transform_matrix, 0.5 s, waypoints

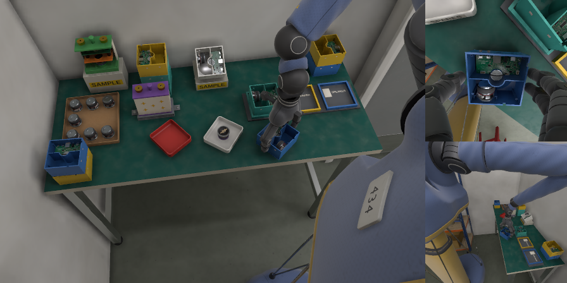R 254 -502 51, 0 -1 -100, -46 -89 1, 111, tips 0 -68 176, 15 66 178, -15 66 178. Base. Camera 286 126 980, 15 -50 -85, -96 -27 -1
matrix: 0.885 -0.465 0.000 0.254 -0.465 -0.885 -0.007 -0.502 0.003 0.006 -1.000 0.051; gripper: 0.111; thumb: 0.000 -0.068 0.176; index: 0.015 0.066 0.178; middle: -0.015 0.066 0.178
base: 0.000 0.000 0.000

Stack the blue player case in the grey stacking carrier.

matrix: 0.885 -0.465 0.002 0.253 -0.465 -0.885 -0.006 -0.502 0.005 0.004 -1.000 0.045; gripper: 0.108; thumb: 0.000 -0.063 0.176; index: 0.015 0.062 0.178; middle: -0.015 0.062 0.178
